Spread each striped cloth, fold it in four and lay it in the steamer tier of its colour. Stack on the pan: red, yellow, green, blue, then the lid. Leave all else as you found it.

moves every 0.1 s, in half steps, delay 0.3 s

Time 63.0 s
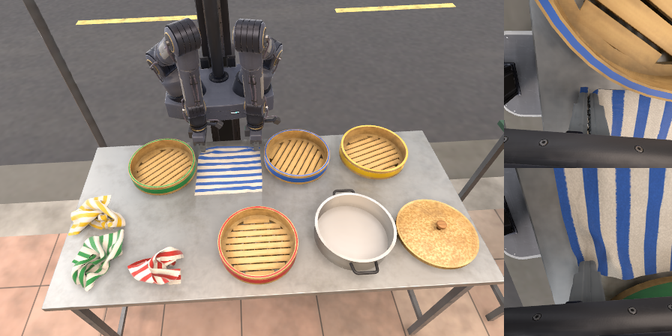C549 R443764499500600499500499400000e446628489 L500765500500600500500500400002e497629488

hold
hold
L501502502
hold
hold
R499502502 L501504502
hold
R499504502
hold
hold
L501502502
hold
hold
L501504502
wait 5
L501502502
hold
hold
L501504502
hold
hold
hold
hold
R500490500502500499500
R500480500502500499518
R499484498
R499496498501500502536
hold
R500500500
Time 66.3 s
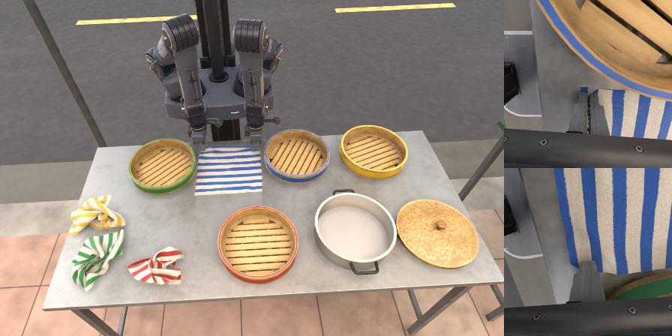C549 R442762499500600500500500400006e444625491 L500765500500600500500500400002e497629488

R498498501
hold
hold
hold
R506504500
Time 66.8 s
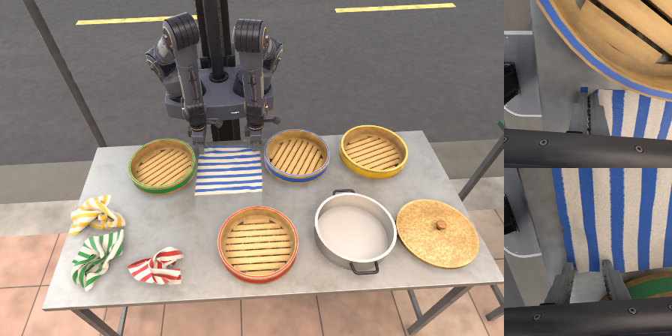C549 R442762498500600500500500400036e445625491 L500764500500600500500500400002e497629488

R512508499499502498500
R514508498
R514506498
R511504501
hold
hold
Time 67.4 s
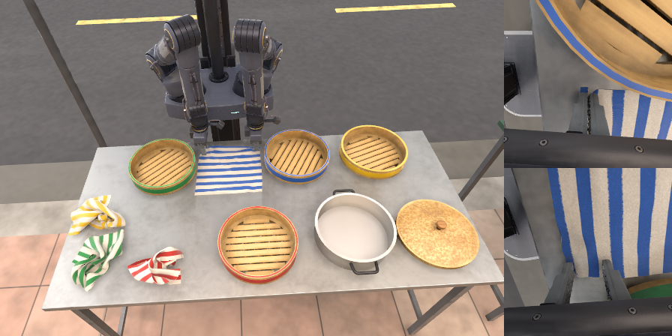C549 R445764497500600500499500400036e447627491 L500764500500600500500500400002e497629488

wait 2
R498502501
R498504501
R501504502
R501504502
R501506502
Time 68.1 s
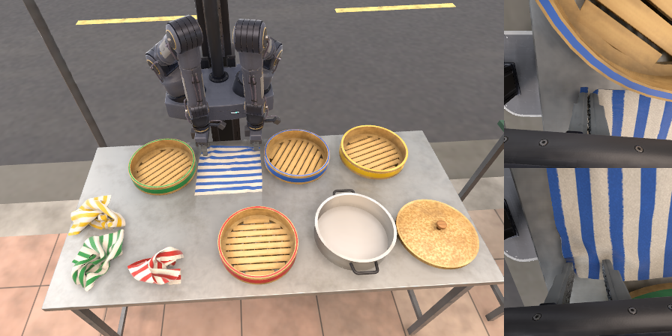C549 R445764498501600500499500400036e447628490 L500764500500600500500500400002e497629488

hold
hold
R500504500500500500490
hold
hold
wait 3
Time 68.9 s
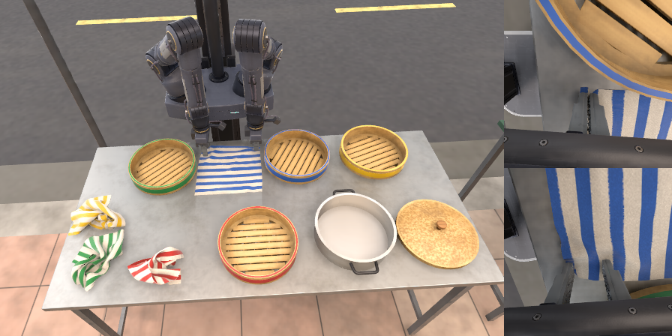C549 R446765498500600500499500400036e447628490 L500764500500600500500500400002e497629488

hold
hold
R501504502500500500492
hold
hold
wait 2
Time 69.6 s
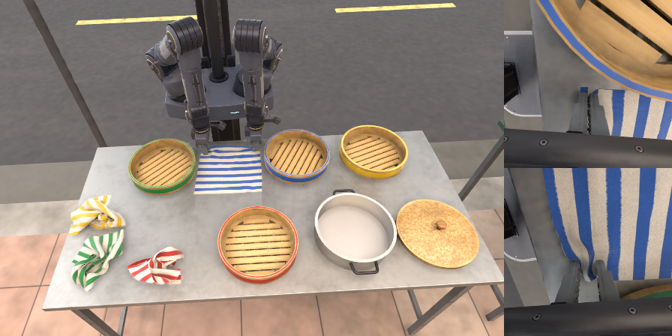C549 R446765498500600500499500400018e447628490 L500764500500600500500500400002e497629488

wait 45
R499504502500500500491
hold
hold
hold
hold
R500504500
R500504500500500500495
hold
hold
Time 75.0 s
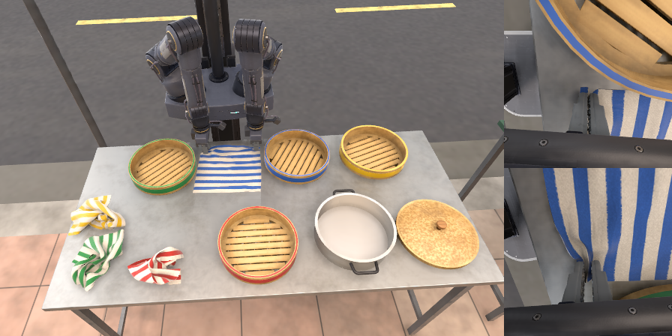C549 R446765498500600500499500400009e447628490 L500764500500600500500500400002e497629488

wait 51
R499490498 L499488498
R501476496 L498474494
R500470492 L500466492
R497470488 L500466487
R498470486 L499466484
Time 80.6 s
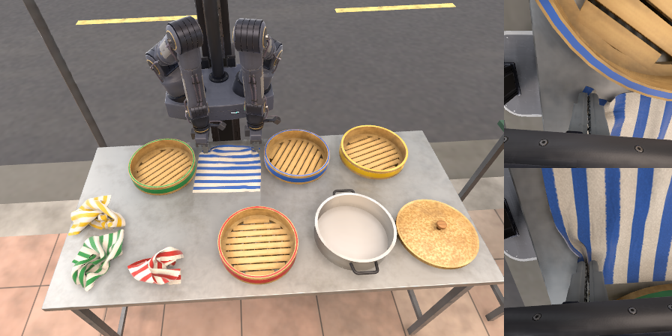C549 R446763497500600501499501400002e447625492 L500763500500600500500500400001e497625491

R499472484 L499468482
R500472479502500499500 L500468477504500499500
R499470475506500500500 L500466471506500500500
R499470469508500500500 L498468465508500500500
R500472465508500500500 L499470461508500500500
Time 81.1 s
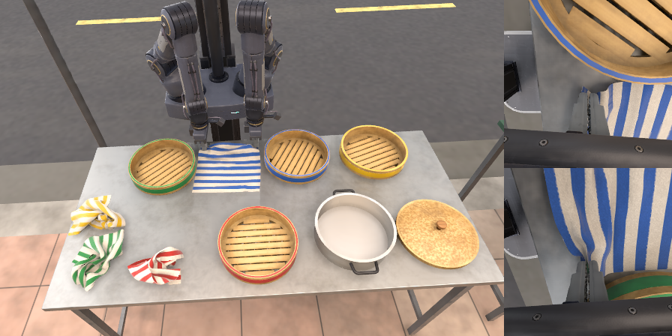C549 R445755493500600501499501400002e442617498 L500754495500600500500500400001e500616500

R498478463509500502500 L498474459508500500500
R498484463509498502500 L500482458510498499500
R500492463510500499500 L501492460513498500500
R500498465513500500500 L499498461513500500500
R499500467515500500500 L499500461513500500500
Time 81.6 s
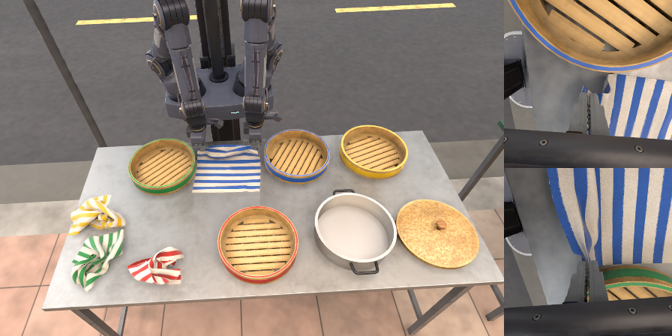C549 R445748484500600509500509400002e438614500 L500746484501600508500508400001e503613503

R498498465515500500500 L499500461515500500500
R498500465515500500500 L497500461515500500500e509528468
R499502467515500500500 L498500463515500500500e509530468
R501506466513500500500 L500506463513500500500e503536466
R501512466513500500500 L500514463513500500500e498542463
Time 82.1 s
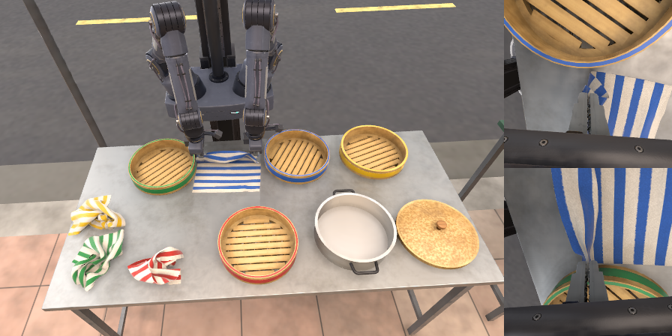C549 R445747474500598520500520402002e436618494 L500745474500598520500520402001e504617497

R499520467512500499500 L500522463513500500500e497550459
R499526467512500499500 L500530463513500500500
R500528471513498500500 L499532469513500500500
R501526475511498501500 L499530473511500501500
R500524479506500500500 L499528475506500500500
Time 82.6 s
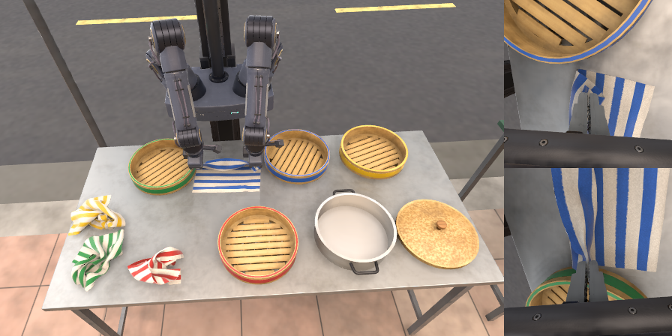C549 R445751463500594534500534406002e435630482 L499749462500594534500534406001e505631485

R498522480 L500526477504500499500
R499522482502500499500 L500524479
R499520484 L499524482
R500520485 L499524484501500502500
R499518490500500500500 L500522487502500501500
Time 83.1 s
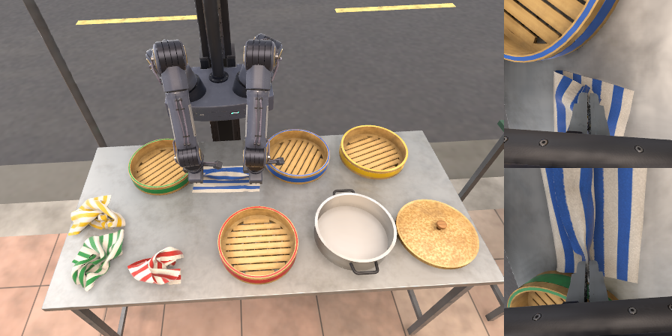C549 R445758456500591541500541409002e436640476 L499757454500591541500541409001e504643478

R501510496 L500512494
L500504500
hold
hold
R498498501494500500505 L500498500491500498510
